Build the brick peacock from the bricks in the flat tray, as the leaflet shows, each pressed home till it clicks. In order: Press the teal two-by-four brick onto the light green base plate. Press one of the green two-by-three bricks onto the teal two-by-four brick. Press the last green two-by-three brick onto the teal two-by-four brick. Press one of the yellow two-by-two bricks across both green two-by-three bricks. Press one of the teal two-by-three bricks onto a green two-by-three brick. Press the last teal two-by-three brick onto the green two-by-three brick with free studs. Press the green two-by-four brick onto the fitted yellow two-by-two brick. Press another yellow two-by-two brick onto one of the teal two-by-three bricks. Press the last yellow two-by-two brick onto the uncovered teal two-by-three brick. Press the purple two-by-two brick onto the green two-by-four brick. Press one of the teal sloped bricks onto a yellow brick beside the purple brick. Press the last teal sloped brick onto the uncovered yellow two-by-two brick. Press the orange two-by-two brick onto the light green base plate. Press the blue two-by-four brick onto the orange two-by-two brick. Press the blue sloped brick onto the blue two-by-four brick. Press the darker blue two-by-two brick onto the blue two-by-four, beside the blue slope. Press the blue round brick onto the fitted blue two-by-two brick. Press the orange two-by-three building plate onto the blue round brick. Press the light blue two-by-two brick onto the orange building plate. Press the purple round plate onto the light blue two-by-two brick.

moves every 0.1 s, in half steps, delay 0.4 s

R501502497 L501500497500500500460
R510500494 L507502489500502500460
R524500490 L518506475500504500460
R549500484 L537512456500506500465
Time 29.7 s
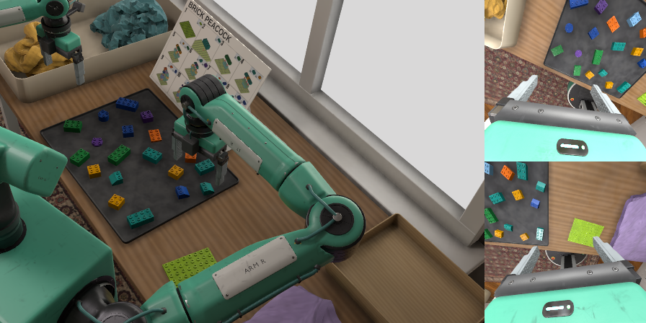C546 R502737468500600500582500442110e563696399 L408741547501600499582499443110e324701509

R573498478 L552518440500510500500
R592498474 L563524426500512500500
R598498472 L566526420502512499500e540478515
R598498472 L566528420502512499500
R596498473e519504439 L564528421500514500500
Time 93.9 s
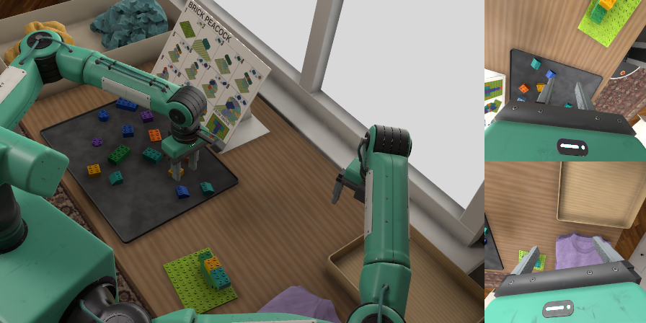C546 R591737443500600501582501442110e577708354 L491761487500600499433499426043e404710521

L451548589501488502500
L455554587502488499500
L454562582502488499500e462522503
L460570569500488500500e471522502
L469576557500488500500
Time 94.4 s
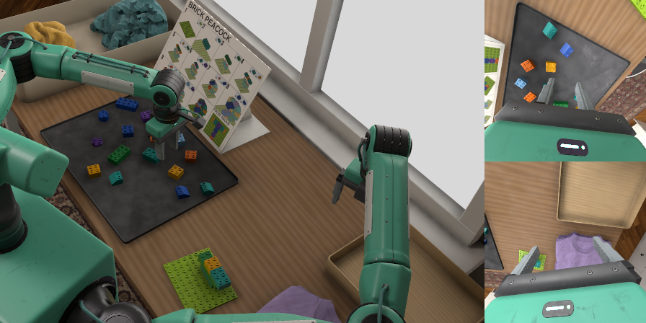C546 R591737443500600501582501442110e577708354 L478771512500600499442499418043e386716525

L481566533
L490548511
L498524501502500499500
L499508498
hold
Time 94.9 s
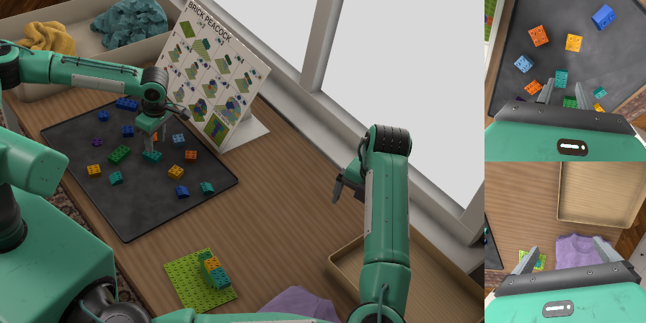C546 R591737443500600501582501442110e577707354 L469788533500600499452499412043e375724526

hold
hold
hold
hold
L501500497
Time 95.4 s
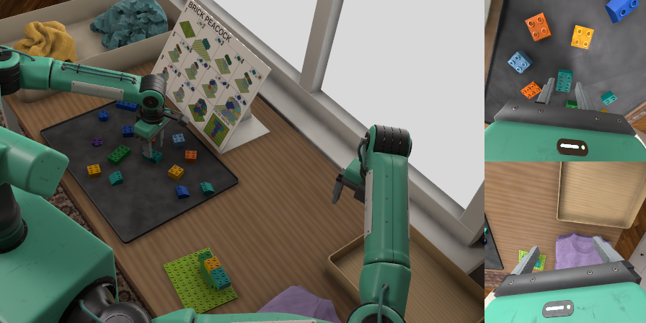C546 R591737443500600501582501442110e577708354 L467795534500600499453500412043e375727526

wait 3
L498516501500498500500
L500532500500496500500
L500536500
L498530501
L497520499
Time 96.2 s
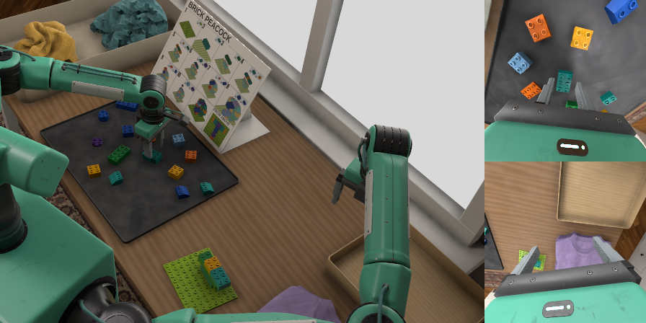C546 R591737443500600501582501442110e577708354 L468795534500600499453500412043e375727526

hold
hold
L498502501500500500460
L498502501500500500460
L497502499500500500460
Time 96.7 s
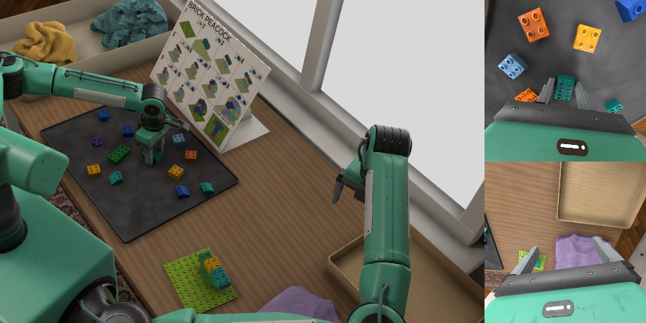C546 R591737443500600501582501442110e577708354 L468802534500600499454499411043e376731526

hold
L498498497
L504484491
L509470480e513476502
L521458454502508499500
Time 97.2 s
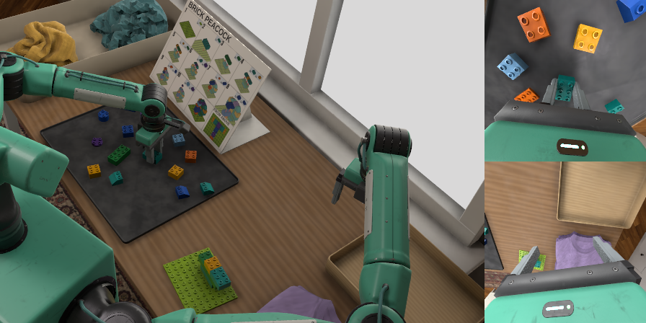C546 R591737443500600501582501442110e577708354 L468802534500600499454499411030e376731526

L533454428500514500500
L540460412500518500500
L544466407500520500500
Re499496506 L546470403500520500500e558480495
L547474401500520500500e566478492
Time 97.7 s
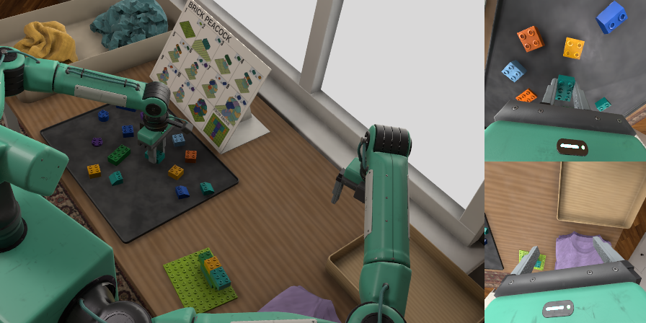C546 R591737443500600501582501442110e577707354 L471795527500600500451500413030e378728526

L544480400500518500500e566484490
L546480399499520498500e570486485
L547482401499520498500
L547486401499520498500
L545490402500518500500
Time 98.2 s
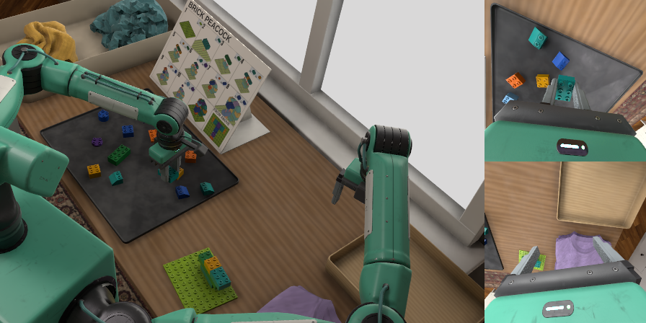C546 R592737443500600501582501442110e577707354 L483786502500600500436500423030e391723525

L545492402500518500500
L546494399499520498500e581492464
L547496401499520498500e579492461
Re500500512 L544502404500518500500e579494453
L540510412500516500500e571504456
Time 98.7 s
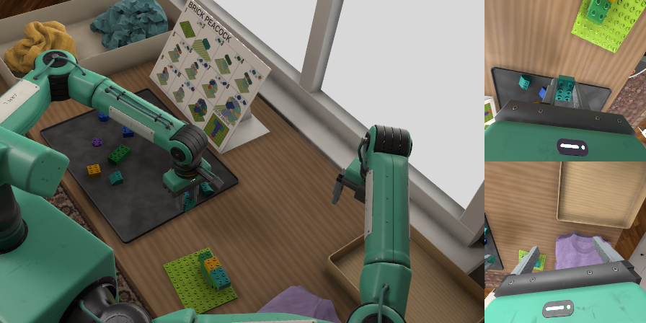C546 R592737443500600501582501442110e577707354 L496782475500600500423500436030e411722519

L527516437499512498500e550508467
L516518464e530504479
L505516485
hold
L498502497
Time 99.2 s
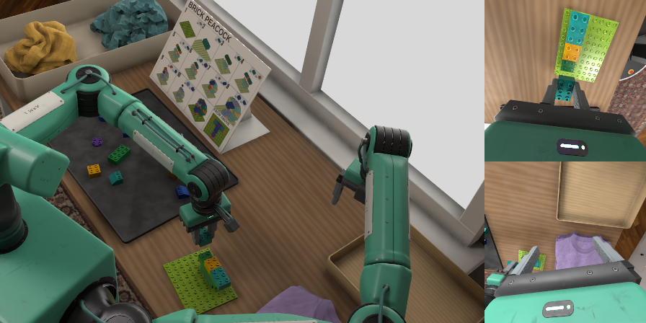C546 R592737443499600501582501442110e577708355 L508782449500600500414500450030e433722508

hold
hold
L498500501
hold
hold
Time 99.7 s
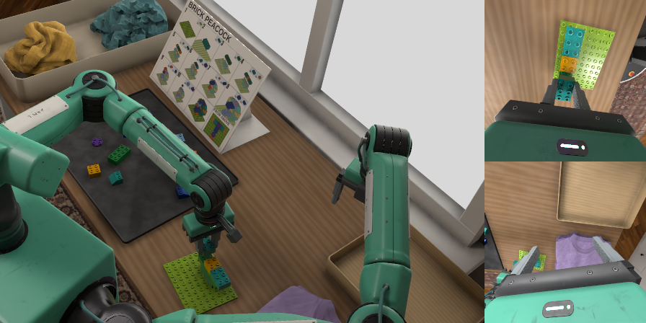C546 R591737443500600501582501442110e577708355 L509785446501600500413500450030e437723505

hold
L496500500
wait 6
L501506497
L502514496499500503500
L501522497
L500524500
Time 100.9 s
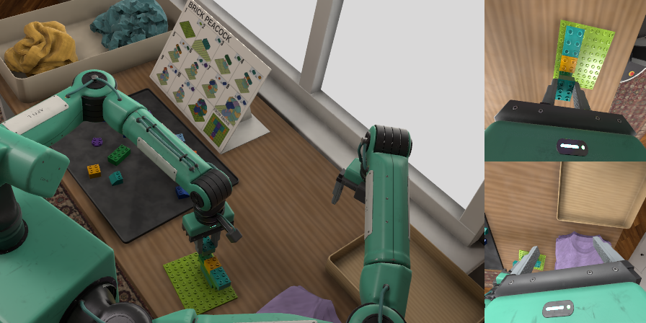C546 R592737443500600501582501442110e577708355 L509785447501600500413500450030e436723505

L497522499
L498516497
L499512498
L499510498
L497512499
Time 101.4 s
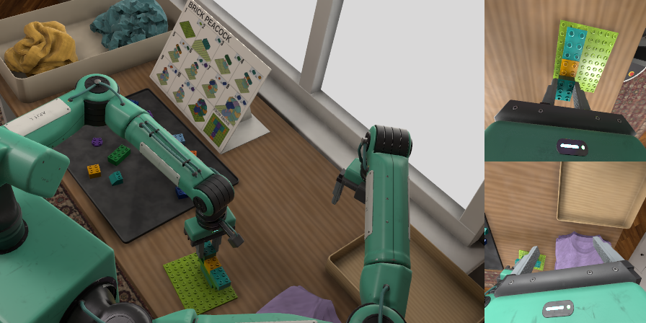C546 R592737443500600501582501442110e577708355 L510789446499600499413499451030e438725504

L497516499
L497522499
L497528499
L497530499
hold
